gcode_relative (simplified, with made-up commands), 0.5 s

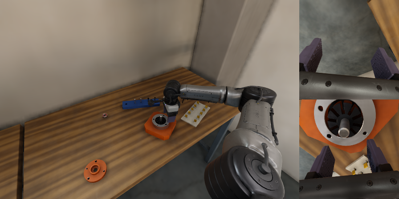R 219 -627 951, 0 0 -100, 45 -89 0, 62. L 517 82 1158, 0 0 -100, 0 -100 0, 94. Base. Head -75 40. Camera 182 -82 1516, 20 -74 -65, -97 -26 0

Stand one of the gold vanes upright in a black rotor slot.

T1 G91 G1 X-75.7 Y-34.6 Z-14.9 A0.1 B0.1 C-26.8 S15.9
